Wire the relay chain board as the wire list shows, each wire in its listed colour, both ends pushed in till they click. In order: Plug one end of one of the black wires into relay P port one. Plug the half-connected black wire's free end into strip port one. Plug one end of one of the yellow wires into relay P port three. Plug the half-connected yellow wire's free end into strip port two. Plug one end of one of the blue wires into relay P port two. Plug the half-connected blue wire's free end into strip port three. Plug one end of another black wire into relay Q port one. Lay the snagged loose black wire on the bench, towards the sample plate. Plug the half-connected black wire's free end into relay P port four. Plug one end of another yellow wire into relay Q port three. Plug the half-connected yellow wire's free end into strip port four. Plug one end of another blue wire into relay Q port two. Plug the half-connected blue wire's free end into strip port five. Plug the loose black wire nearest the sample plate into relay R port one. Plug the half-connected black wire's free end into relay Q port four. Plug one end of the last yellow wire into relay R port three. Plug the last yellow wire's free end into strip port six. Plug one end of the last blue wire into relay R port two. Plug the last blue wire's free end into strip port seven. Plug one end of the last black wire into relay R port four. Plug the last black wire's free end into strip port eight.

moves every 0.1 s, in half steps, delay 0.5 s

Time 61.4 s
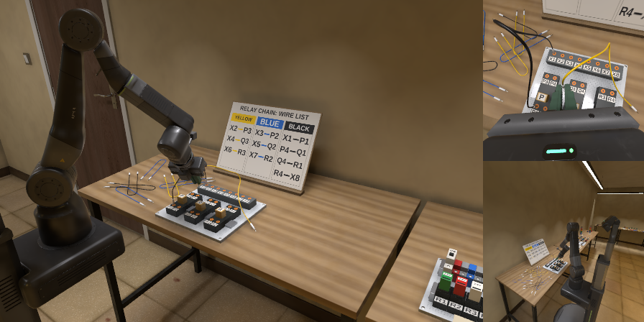C523 R449640541518581556596499471005e394509503

hold
hold
hold
hold
R499504498
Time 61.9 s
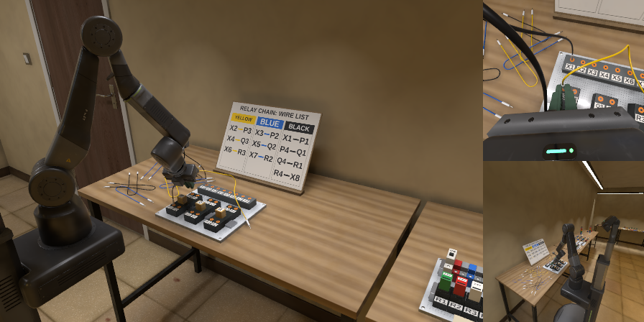C523 R443651551518580558596500471005e402514510

R499508498
R500510500
R500508500
R499508498
R497508499
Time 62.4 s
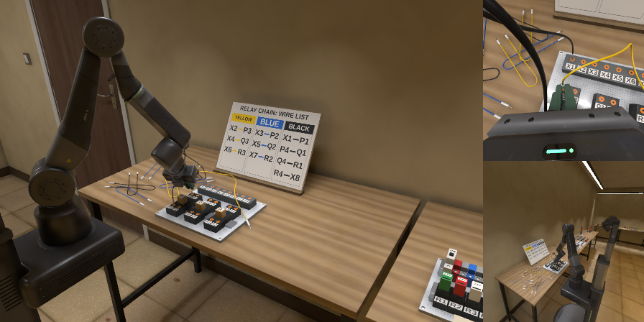C523 R443651551518580558596500471005e403515510

R497506499
hold
hold
hold
R498508501
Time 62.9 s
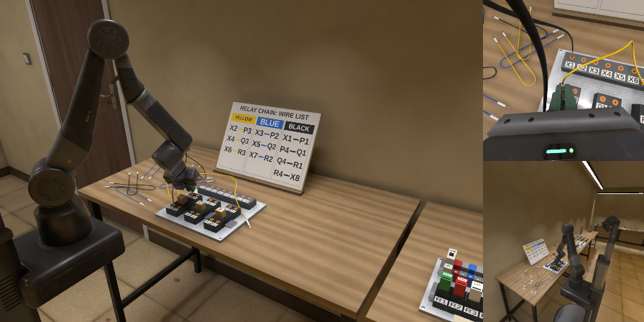C523 R443653551518580558596500471005e406516511

R498514501
R497516499
R498518501
R498516501
R500516500
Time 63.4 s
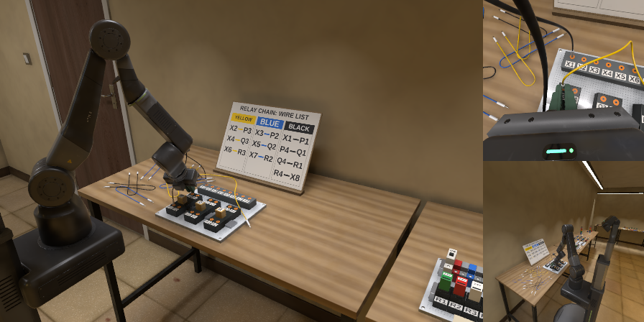C523 R443654551518579558596500471005e406517511

hold
hold
hold
R498508501
R498504501
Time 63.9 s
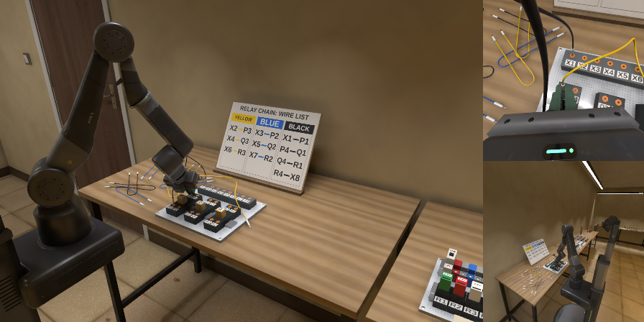C523 R443656551518578559596500471005e409518511

R498500501
R498496501
hold
hold
R500498500500500500510
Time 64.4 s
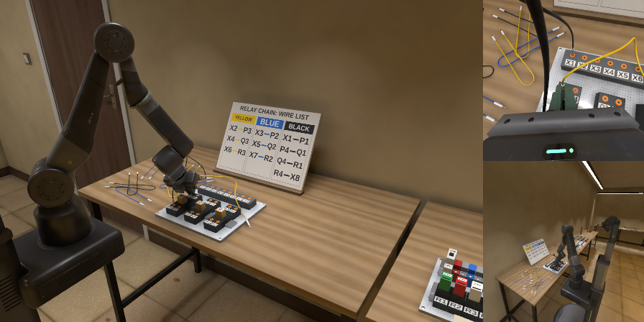C523 R443656551518579559596500471005e408518511

R500500500502500499509
hold
hold
hold
hold
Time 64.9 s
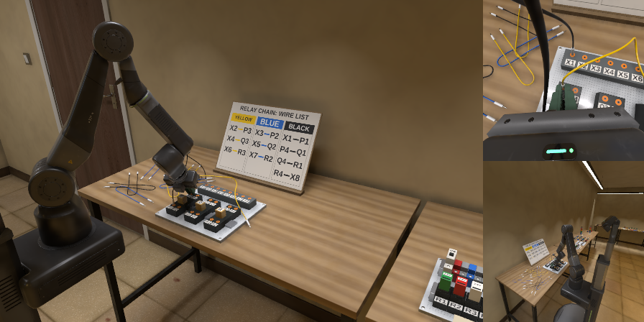C523 R443656551517580557596500471005e408518512

hold
R496478491
R496458482498500501516
R504446471494496501500
R513444467490490502500
R524450467484482503500
R535462466476474505500
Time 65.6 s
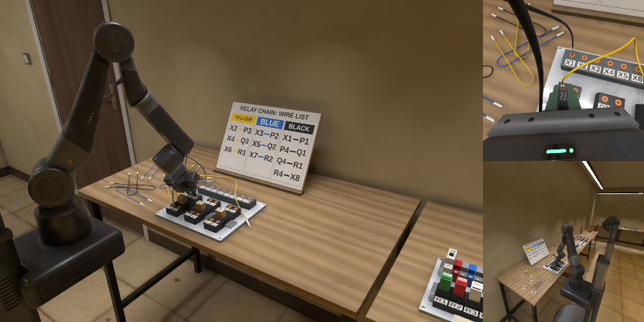C523 R443655551518580558596500471014e406517511

R548470466467466505500
R556476465461462503500
R556478465460460499500
R554480465459460497500
R554482465459460493500
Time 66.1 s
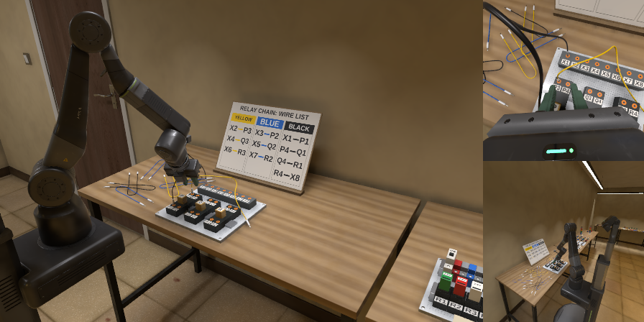C523 R447642543510585552598500481030e394510506

R557482466460458490500
R559480465461458488500
R561478465462460485500
R559478465468464484500
R553480468475470485500
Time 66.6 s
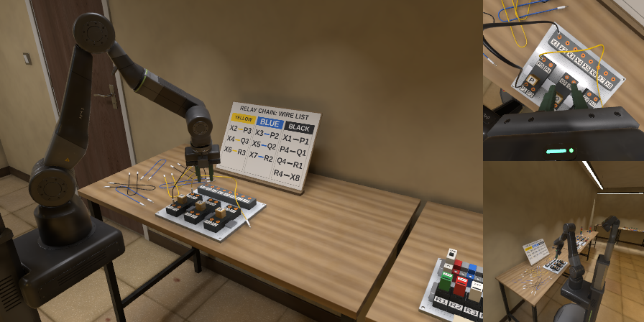C523 R462635533497598519599500516030e399513510

R532488478485482492500
R509496491494494496500
hold
hold
R512512503496504495496
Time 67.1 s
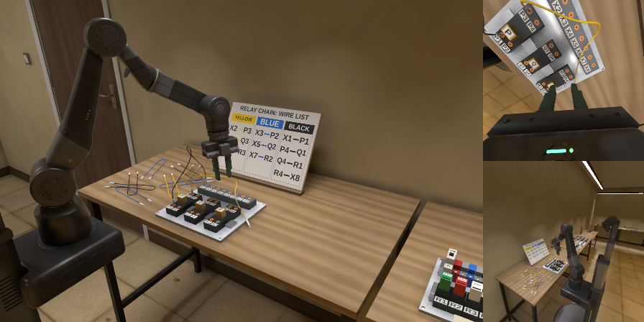C523 R478630524508599487587500550030e403516514

R528526507488508493500
R543540511479514488500
R550546512473520484500
R553546513470520483500
R549544510473516484500
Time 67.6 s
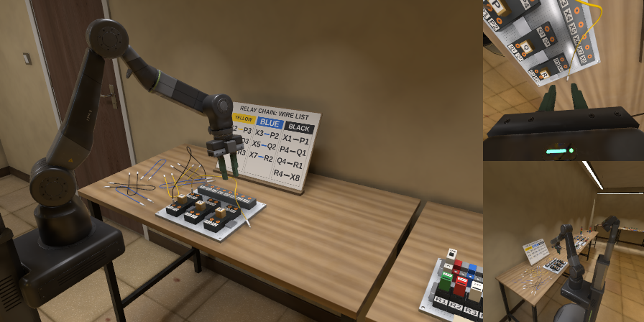C523 R481629522512598482584500554030e404517515

R542538509481510489500
R531528505491506495500
R517514503
hold
R497498499499500498500
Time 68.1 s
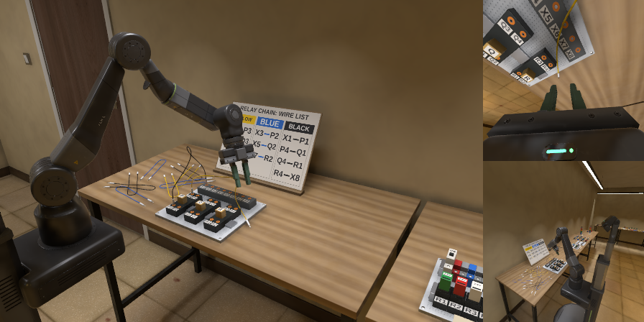C523 R494641525518589459591500541026e419531528

hold
hold
R494504492500500500496
R490510483
R487516473497500499500
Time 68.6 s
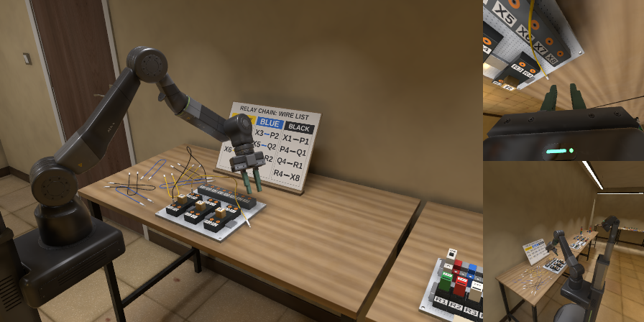C523 R500646526519586452593500537026e423536531

R485520467
R483526464497502499500
R482528462496502497500
R481530465495500498500
R482530467
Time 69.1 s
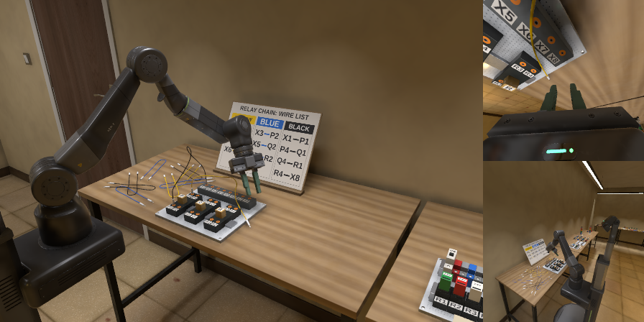C523 R499648524519585451593500537022e424536530

R486528471497500499500
R489526477
R491524486
R494518492499502498500
R496514495
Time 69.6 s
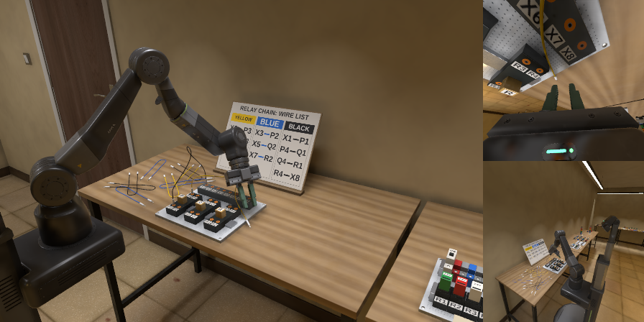C523 R495656514520583448593500536022e426538528

R496508497500500500500
hold
hold
R497502499500500500478
hold
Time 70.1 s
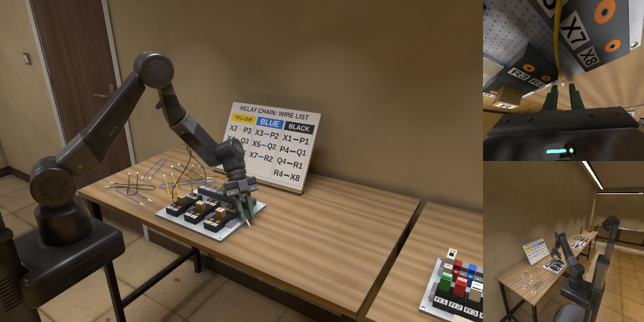C523 R493663510520582447593500536022e429541527

hold
hold
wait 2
R499498498
R499490498
R497478499
